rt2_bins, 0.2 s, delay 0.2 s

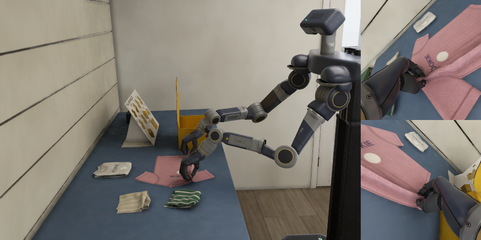R 664 -153 22, 7 0 -100, 100 0 7, 0, tips 16 41 123, 21 57 125, 4 56 124, -13 53 122, -28 55 109. L 663 115 22, 7 0 -100, -100 0 -7, 3, tips 16 -40 123, 21 -57 125, 4 -57 124, -13 -54 122, -28 -56 109. Base. Camera 645 1570 728, 3 -96 -29, -100 -2 -4

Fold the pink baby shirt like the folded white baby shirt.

0 125 128 137 128 128 128 255 128 128 128 128 128 128 128 128 128 128 128 128 128 128 128 125 128 137 128 128 128 255 128 128 128 128 128 128 128 128 128 128 128 128 128 128 128 128 128 128
